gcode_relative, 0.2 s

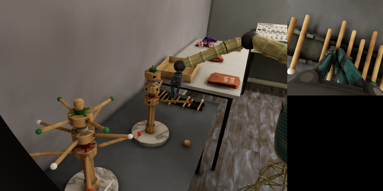R 808 -370 34, -2 31 -95, 100 6 0, 10. Camera 330 903 756, 44 -76 -47, -86 -51 2

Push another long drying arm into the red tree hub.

G91 G1 X0.7 Y1.3 Z10.3 A0.1 B0.0 C-0.5 S0.5
